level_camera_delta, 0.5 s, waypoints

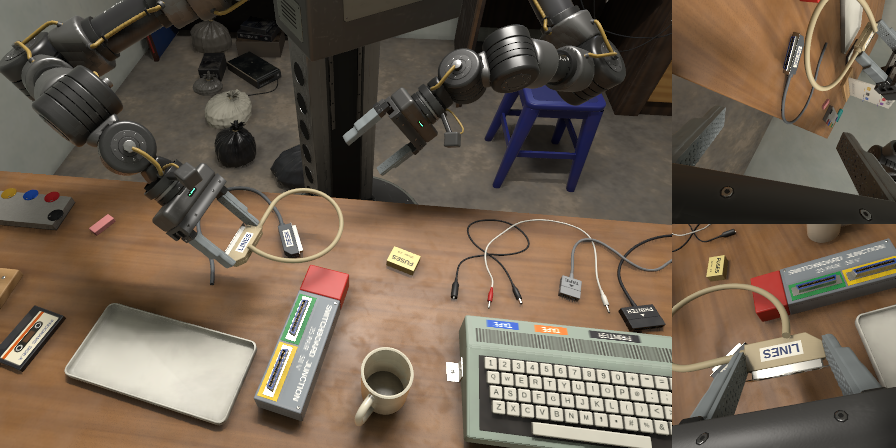R -169 562 430, 65 73 -23, -34 1 -94, 73. L 46 557 624, -77 58 -26, -54 -82 -19, 110. Camera 1443, -2 77 63, 100 2 0

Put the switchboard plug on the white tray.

R434489448500545501487 L500500500
